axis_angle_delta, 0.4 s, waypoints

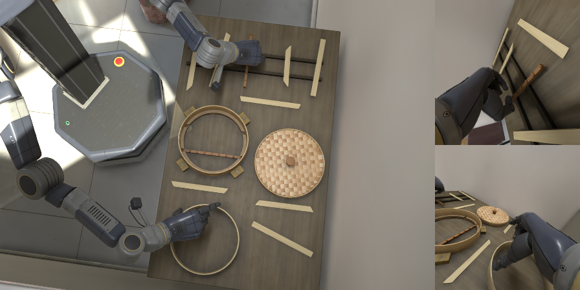R 687 -158 136, -1 51 -86, 68 64 37, 72, tips 15 -12 123, 16 105 124, 6 44 74, -10 40 67, -22 39 60. L 510 337 43, -24 43 -87, -87 -49 0, 5, tips 17 -32 107, 18 -62 108, 7 -43 74, -10 -40 66, -22 -39 60. Base. Camera 810 -209 1463, -14 17 -98, 80 60 -1

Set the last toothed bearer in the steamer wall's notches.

right position: 0.0 0.0 0.0; gripper: 7.2; thumb: 0.0 0.0 0.0; index: 0.0 0.0 0.0; middle: 0.0 0.0 0.0; ring: 0.0 0.0 0.0; little: 0.1 0.0 0.0
left position: 0.0 -0.1 -3.0; rotation: 0.75 0.66 -0.02 0.6; gripper: 0.6; thumb: 0.0 0.0 0.0; index: 0.0 0.0 0.0; middle: 0.0 0.0 0.0; ring: 0.0 0.0 0.0; little: 0.0 0.0 0.0
base: 0.0 0.0 0.0
